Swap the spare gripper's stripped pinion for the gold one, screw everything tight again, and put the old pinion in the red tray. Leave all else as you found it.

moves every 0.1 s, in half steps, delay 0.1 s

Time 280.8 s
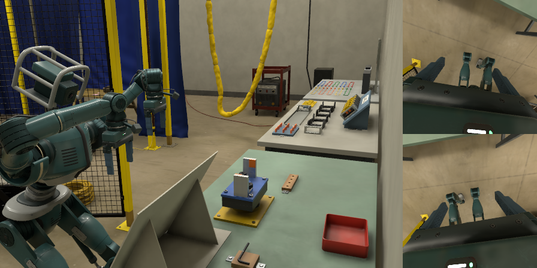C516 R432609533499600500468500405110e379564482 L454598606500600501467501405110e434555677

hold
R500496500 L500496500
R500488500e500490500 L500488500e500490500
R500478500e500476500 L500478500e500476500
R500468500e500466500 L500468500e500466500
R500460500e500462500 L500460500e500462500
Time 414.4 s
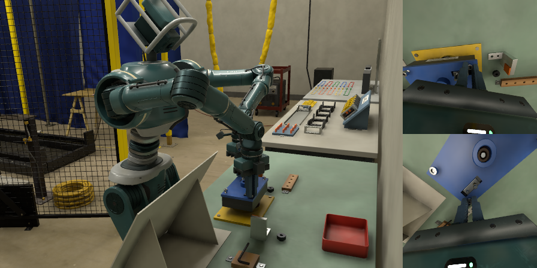C516 R538631521499600499577501563011e494536477 L534631566500600500562500578010e563548629

R498500501502382499500 L500500500500382500500e500510504
R498500501500382500500 L500500500498382501500
R498500501500382500500e499504498 L500500500498382501500
R498500501500382500500 L499500498500382500500
R499500498500382500500 L499500498500382500500
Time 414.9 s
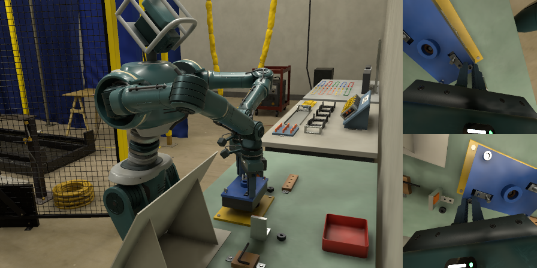C516 R538631521499600499478500597011e493538475 L534631566500600500457500591010e563552631

R499500498500382500500 L499500498498382501500e499510503
R499500498500382500500 L499500498498382501500
R499500498500382500500e499502498 L499502498498382501500
R499500498500384500500 L499502498498382501500
R499500498500384500500 L501502497498384501500
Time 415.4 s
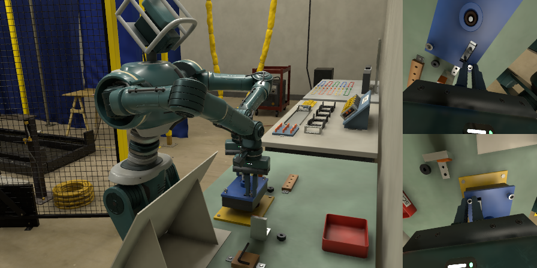C516 R538631521499600500403499523011e493541474 L534631566500600500400500502010e563556632

R499500498500382500500 L501500497500384500500
R501500497500382500500e499502498 L501500497500382500500e499516503
R501500497500382500500 L501500497498382501500
R501500497500382500500 L501500497498382501500
R501500497500382500500 L502500499499382498500e498516505
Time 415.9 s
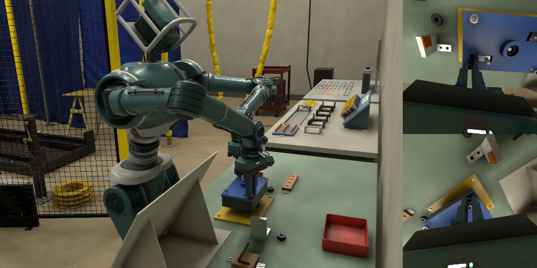C516 R538631521499600500436499423011e492542473 L534631566500600500453500412010e563561634

R502500499499382498500 L502500499499382498500
R502500499499384498500e500500500 L502502499500382500500
R502500499500392500500 L502502499500390500500
R502500499500430500500 L502502499500432500500
L502502499500476500500
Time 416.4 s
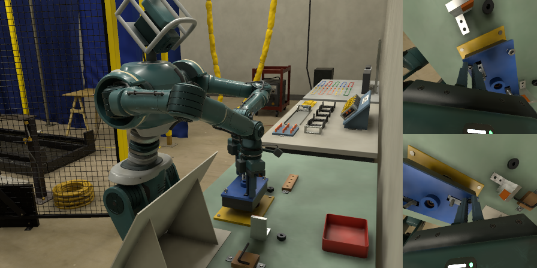C516 R538631521499600500533500406011e492543473 L534631566500600500553500415010e562566635

hold
hold
R502500499500500500510 L502502499500500500510
R502500499500500500505 L502502499500500500505
hold
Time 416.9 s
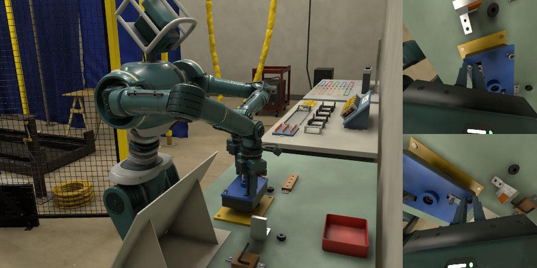C516 R538631521499600499537500407019e492543473 L534631565500600500557500418016e562567635

hold
R498500501500508500500 L498500501500510500500
R498500501500548500500 L498500501500550500500e504484498
R500500500500594500500 L500500500500594500500
R500500500500614500500e501492502 L500498500500614500500
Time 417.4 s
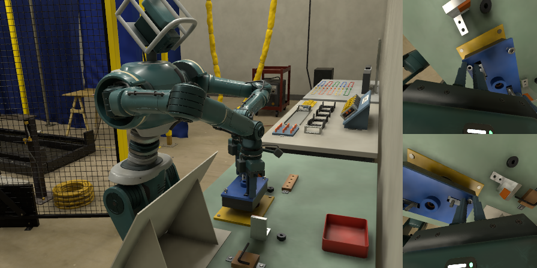C516 R538631521499600500513500401016e492543473 L534631566500600500534500406015e562565635

R500500500500616500500 L500500500500618500500
R501500502500618500500 L500500500500618500500e504482498
R499500503500618500500 L500500500500618500500
R500500500500618500500e502492504 L500500500500618500500e502478495
R500500500500618500500 L500500500500616500500
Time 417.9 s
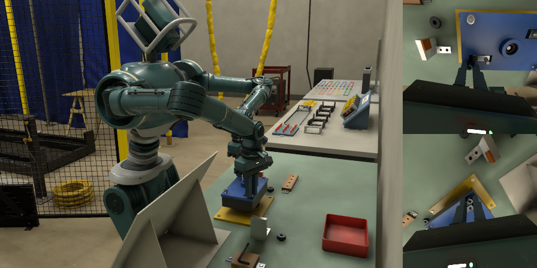C516 R538631521499600499417499444016e492542473 L534631566500600499431499428015e563561634

R500500500500618500500 L500500500500616500500
R500500500500618500500e502492504 L500500500500618500500
R500500500500618500500 L500500500502618499500e502480490
R500500500500616500500 L500500500502618499500
R500500500500616500500 L500500500500618500500
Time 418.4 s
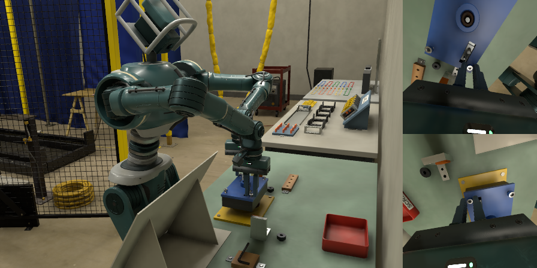C516 R538631521499600500413499549016e493540474 L534632566500600500404500529015e563556632

R500500500500618500500e501490502 L500500500500618500500e498482496
R500500500500618500500 L501500502500616500500
R500500500500618500500 L502500499500616500500
R500502500500618500500e503490505 L500500500500618500500e501484493
R500500500500618500500 L500500500500618500500
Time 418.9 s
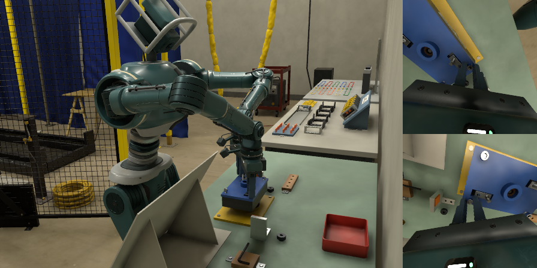C516 R538631521499600500505500600016e493539475 L534632566500600500483500599015e563552631

R500500500500618500500 L500500500500618500500
R500500500501618502500e503488507 L500500500500618500500e499486494
R500500500501618502500 L500500500500618500500
R500500500498618501500 L500500500500618500500
R498500501498616501500 L500500500500618500500e498484492
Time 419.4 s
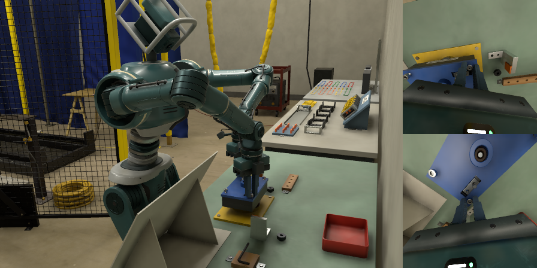C516 R538631521499600500587501550016e494536476 L534632566500600500574500567015e563548629

R500500500500608500485 L500500500500610500485
R500500500500568500500 L500500500500568500500
R499500498500526500500
hold
R499500498500492500500 L500500500500492500500
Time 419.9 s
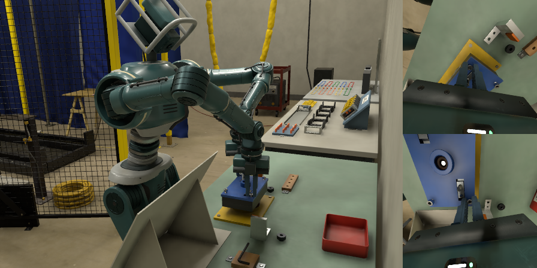C516 R538631521500600500597500477011e494534478 L534632566500600500600500499011e563546628

R499500498500450500500 L500500500500452500500
R499500498500406500500 L500498500500406500500
R499500498498386501500e497506495 L500498500500386500500
R499500498500382500500 L500498500500384500500
R499500498500380500500 L500498500500382500500
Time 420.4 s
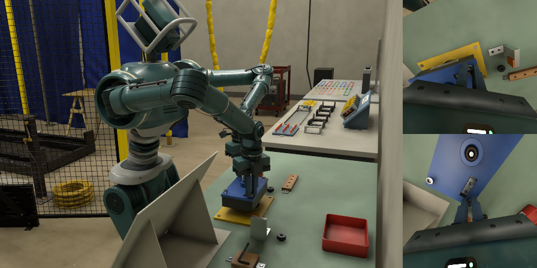C516 R538631521499600500590501544011e494535476 L534632566500600500578500563011e563548629

R500500500500382500500 L500498500500382500500e500510504
R500500500499382498500 L500498500500382500500
R500500500499382498500e499504498 L500498500500382500500
R500500500500382500500 L499498498500382500500
R500500500500382500500 L499498498500382500500e501512506
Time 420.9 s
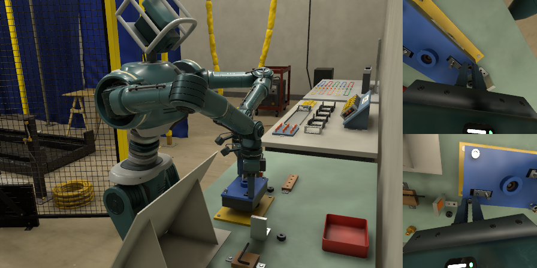C516 R538631521499600499499501600011e493538475 L534631566500600500478500598011e563551631

R500500500502382499500 L499498498500382500500
R500500500502382499500 L499498498500384500500e501510506
R500500500500384500500 L499498498499384498500
R501500502500384500500 L499498498499382498500
R501500502500382500500e500502500 L501498497498382501500e499512507
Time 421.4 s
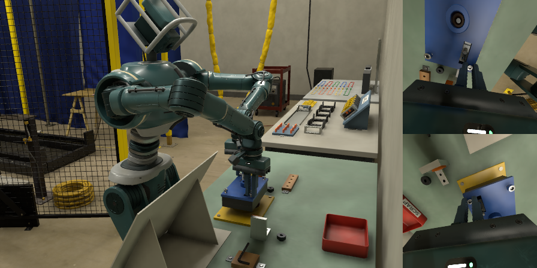C516 R538631521499600499410499545011e493540474 L534631566500600500403500524011e563555632

R500500500500382500500 L501498497498382501500
R498500501500382500500 L501498497497382499500
R498500501500382500500 L501498497497382499500
R498500501500382500500e499502498 L501498497500382500500e500512504
R498500501500382500500 L502498499500382500500
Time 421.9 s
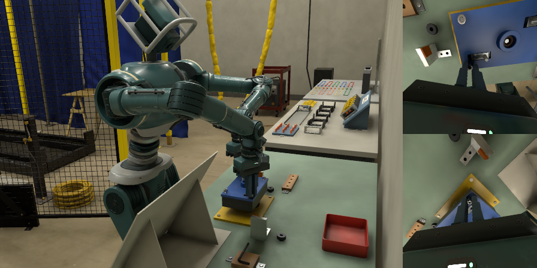C516 R538631521499600499420499440011e492542473 L534631566500600500435500424011e563560634

R498500501500382500500 L502498499499384498500
R498500501501382502500 L502498499499384498500
R498500501500382500500e500500500 L502498499499382498500e498514505
R498500501500390500500 L502500499499390498500
R497500499500432500500 L502500499499432498500
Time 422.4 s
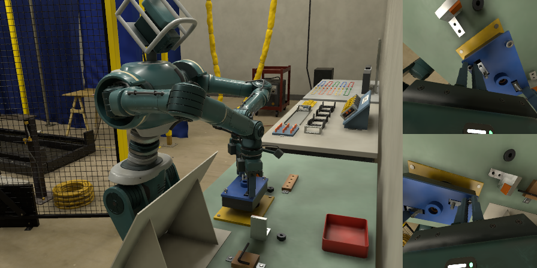C516 R538631521500600500518500402011e492543473 L534631566500600500538500408011e562564635

R497500499500476500500 L502500499500476500500
hold
L502500499499500498500
hold
hold
R497500499499502503510 L502500499500500500510
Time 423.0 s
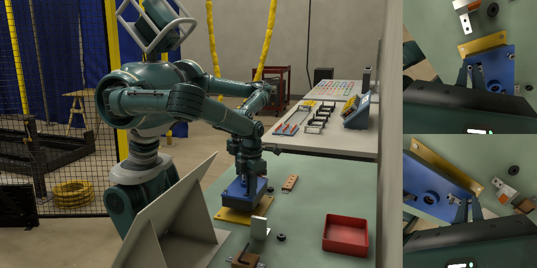C516 R538631521500600500538500407011e492543472 L534631566500600500557500418011e562566635

R497500499499502503505 L502500499500500500505
hold
L498500501
R500500500500508500500 L498500501500510500500
R501500502500548500500 L500500500500550500500
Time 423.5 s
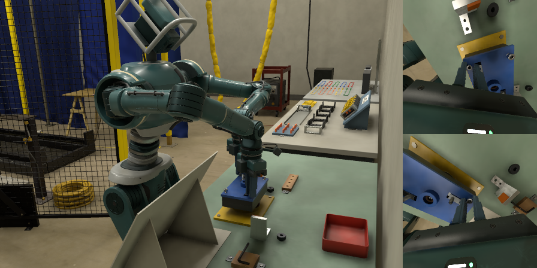C516 R537631521499600500537500407016e492543472 L534631565500600500556500417016e562566635

R502500499500594500500 L500500500500594500500e503484496
R502500499500614500500 L500500500500614500500
R500500500500618500500e501492502 L500500500500618500500e505476496
R500500500500618500500 L500500500500618500500
R500500500500618500500 L498500501500618500500
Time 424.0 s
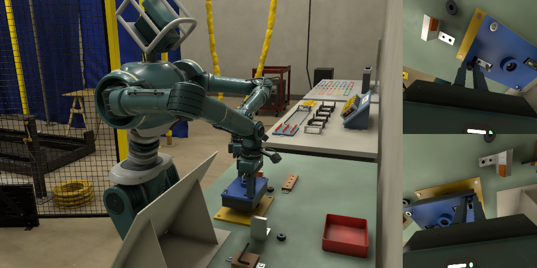C516 R538631521499600500449499414016e492543473 L534631566500600500469500405016e563562634

R500500500500618500500 L500500500500616500500e502482495
R498500501500618500500e502490504 L500500500500616500500
R498500501500616500500 L500498500500618500500
R500500500500616500500 L500500500500618500500
R502500499500618500500 L502500499500618500500e500482491
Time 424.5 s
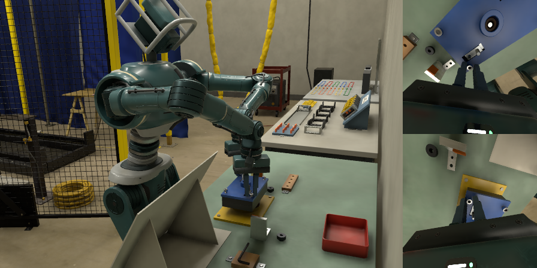C516 R537631521499600500400499506016e492541473 L534631566500600499401500486016e563557633

R502500499500618500500 L500500500502618499500
R500500500500618500500e502490504 L500498500500618500500
R500500500500618500500 L498500501500618500500
R500500500500618500500 L500500500499616498500e501480493
R500500500500618500500 L500500500500618500500
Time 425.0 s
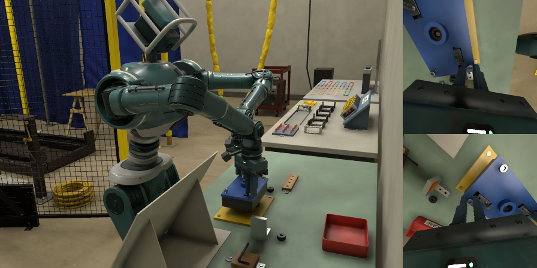C516 R538631521499600500462500592016e493539474 L534631566500600499443500582016e563553632

R498500501500618500500e503488505 L500500500500618500500
R500500500501618502500 L500500500500616500500
R501500502501616502500 L500500500500618500500
R500500500500616500500e504488509 L502500499500618500500e501484493
R500500500498618501500 L500498500500618500500
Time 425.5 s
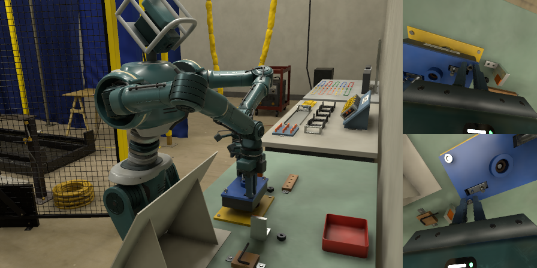C516 R538631521499600500565501576016e493537475 L534631566499600500548501588016e563550630

R500500500500618500500 L500498500499618498500
R500500500500618500500 L500500500500618500500
R500500500500610500485e504486509 L500500500500608500484e499486494
R500500500500568500500 L500500500500568500500
R497500499501524502500
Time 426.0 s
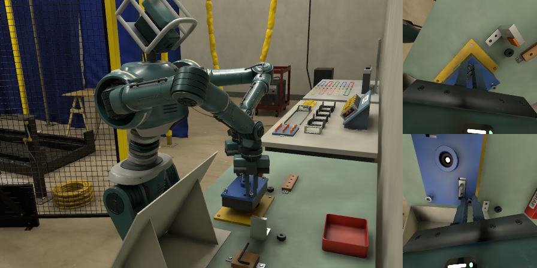C516 R538631521500600500598500482012e494534477 L534631565500600499600500503012e563546629

hold
R498500501500492500500 L501500502500492500500
R498500501500450500500 L501500502500450500500
R497500499500406500500 L501500502500406500500
R499500498500386500500 L501500502500386500500
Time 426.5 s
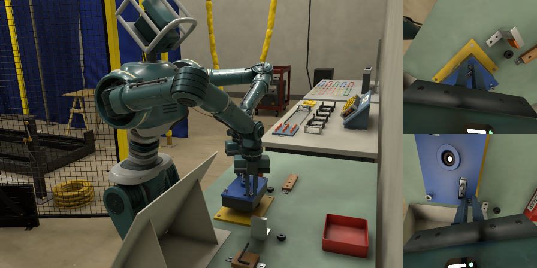C516 R538631521499600500600501502011e494534477 L534631565500600499597501524011e563546629

R499500498500382500500 L500500500500384500500e500506500
R500500500499380498500 L500500500500382500500
R500500500499382498500 L500500500500382500500
R500500500500382500500e496504495 L500500500500382500500
R500500500500382500500 L498500501500382500500
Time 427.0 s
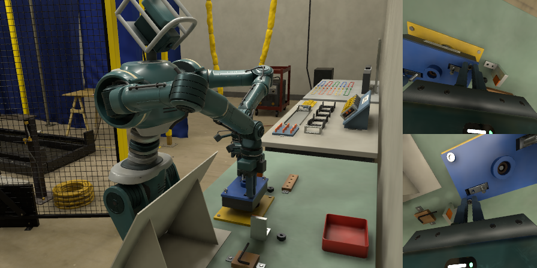C516 R538631521499600500543501590011e493538475 L534631566500600499522500597011e563549630

R500500500500382500500 L500500500500382500500e501510502
R500500500500382500500 L499500498498382501500
R500500500500382500500 L499500498498384501500
R500500500502382499500e499504498 L499500498498384501500
R500500500502384499500 L499500498498382501500
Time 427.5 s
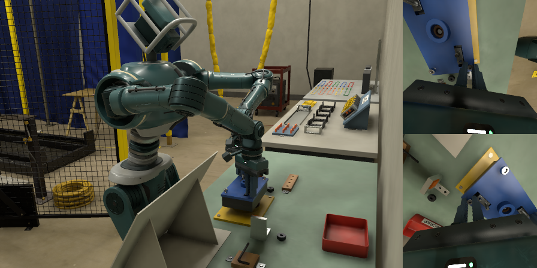C516 R538631521499600499438500578011e493540474 L534631566500600500423500564011e563553632

R500500500500384500500 L499500498498382501500e499510503
R500498500500382500500 L499500498498382501500
R500498500500382500500 L501500497498382501500
R500500500500382500500 L501500497498382501500
R500500500502382499500e499502498 L501500497500382500500e499516503
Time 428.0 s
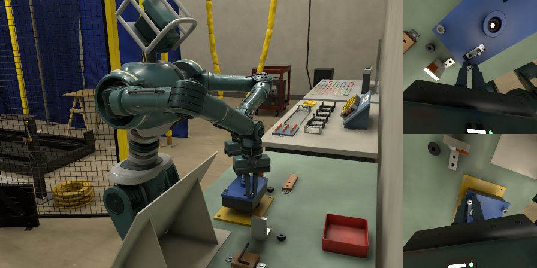C516 R538631521499600499402499480011e492541473 L534631566500600500409500459011e563557633

R498500501502382499500 L501500497500382500500
R498500501500382500500 L501500497498382501500
R498498501500382500500 L502500499497382499500e497514504
R498498501500382500500 L502500499499382498500
R498498501500382500500e500500500 L502500499500382500500
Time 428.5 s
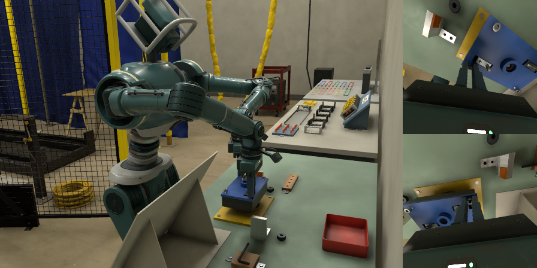C516 R538631521499600500475500403011e492543473 L534631566500600500496500400011e563562634

R498498501500390500500 L502500499500390500500
R498500501500432500500 L502500499499432498500
R497500499500476500500 L502500499499476498500
hold
hold
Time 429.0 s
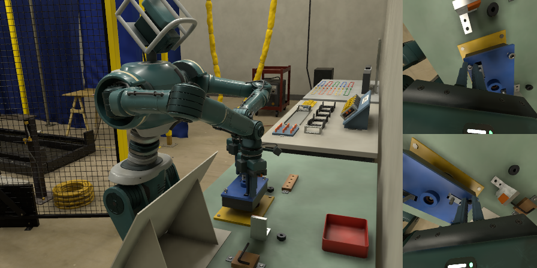C516 R538631521499600500538500407011e492543472 L534631566500600500556500417011e562565635

R497500499500502500510 L503500501500500500510
R498500501500502500504 L503500501500500500504
R500498500
R502498499
R502500499500508500500 L500500500499510498500
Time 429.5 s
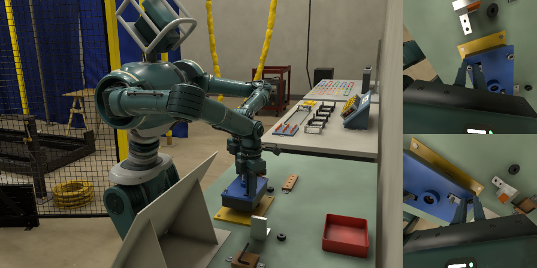C516 R538631521499600500537500407015e492543472 L534631566500600500557500418015e562565635

R500500500500548500500 L499500498500550500500
R500500500501594502500e504494503 L499500498500594500500e504482494
R500500500501614502500 L500500500500614500500
R500500500500616500500 L499500503500616500500
R500500500500618500500 L498500501500616500500e502482495
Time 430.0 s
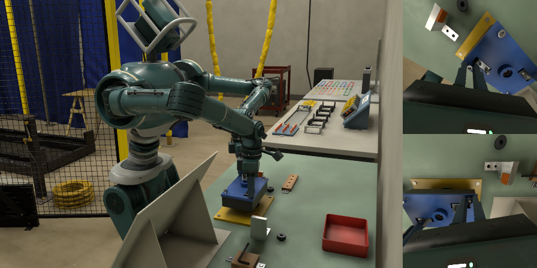C516 R538631521499600500470500405015e492542473 L534631566500600499490499400015e562562634

R500500500500618500500 L500500500500618500500
R500500500500618500500e502490504 L502500499500618500500
R500500500501618502500 L500500500502618499500
R500500500501618502500 L500498500500618500500e502478495
R500500500500616500500 L500500500500618500500
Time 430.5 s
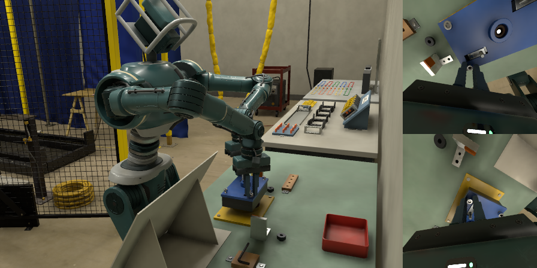C516 R538631521499600500403499474015e492541473 L534631566500600500411500454015e563558633

R500500500500616500500 L502500499499616498500
R500500500500618500500 L500500500500616500500
R500500500500618500500e503490505 L500500500502618499500e501480493
R500500500500618500500 L500500500502618499500
R500500500500618500500 L498500501500618500500
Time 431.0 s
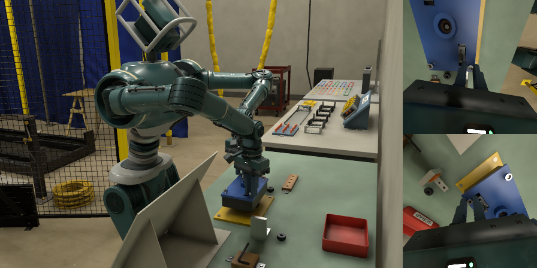C516 R538631521499600500442500581015e493540474 L534631566500600500426500567015e563553632

R500500500501618502500e503490505 L500500500500618500500e500484496
R500500500501618502500 L500500500500618500500
R500498500498618501500 L500498500500618500500
R498500501498616501500 L500500500500618500500e499484494
R500500500500616500500 L500500500500618500500
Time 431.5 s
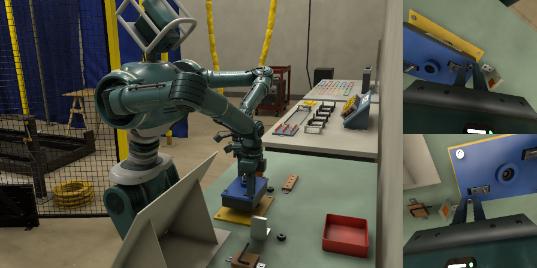C516 R538631521499600500547501588015e493537475 L534631566500600500528500596015e563550630

R500500500500618500500 L502500499500616500500
R500500500500618500500e504486509 L500500500500616500500
R500500500500618500500 L500500500500618500500
R500500500500610500485 L500500500500610500485e498484492
R500500500500568500500 L500500500500568500500
